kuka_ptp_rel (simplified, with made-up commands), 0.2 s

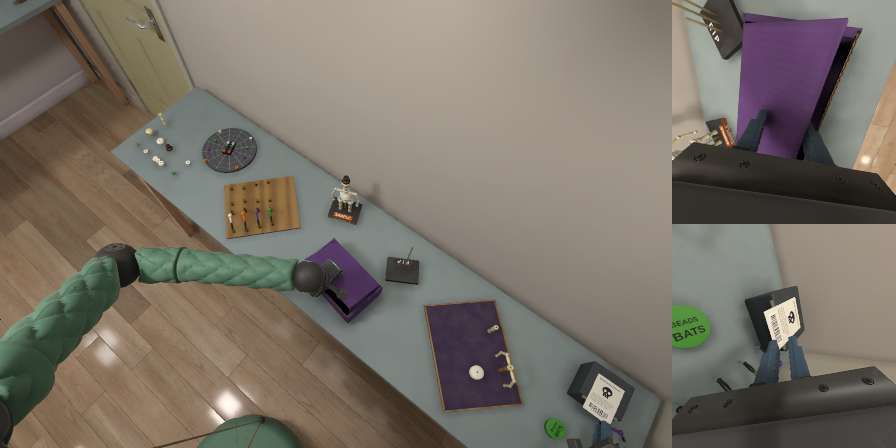R joints 67 66 -112 74 -56 -15 64, 850 -710 120, 86 -1 -50, 50 -1 86, 14. L joints 36 36 -63 104 29 -74 -40, 739 104 109, 41 -7 -91, -90 17 -41, 47. Torso joints 931. Base. Camera 442 -145 1266, 35 28 -89, 62 -79 0

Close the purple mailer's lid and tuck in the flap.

R: PTP_REL {A1 0.13, A2 -0.07, A3 -0.16, A4 0.05, A5 0.36, A6 -0.06, A7 -0.29}
L: GRIP(45.7)
